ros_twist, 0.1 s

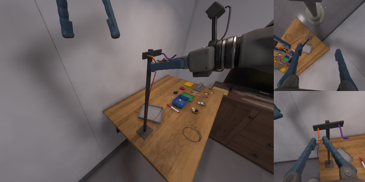R 438 -47 507, 62 71 -34, 75 -66 0, 24. L 389 147 605, 0 0 -100, 11 99 0, 124. Camera 109 6 607, 84 5 -54, 6 -100 0

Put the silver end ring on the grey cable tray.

right_twist: {linear: {x: 0.000, y: 0.003, z: 0.020}, angular: {x: 0.00, y: 0.00, z: 0.00}}
right_gripper: {position: 0.000}
left_twist: {linear: {x: 0.000, y: 0.000, z: 0.000}, angular: {x: 0.00, y: 0.00, z: 0.00}}
left_gripper: {position: 0.124}
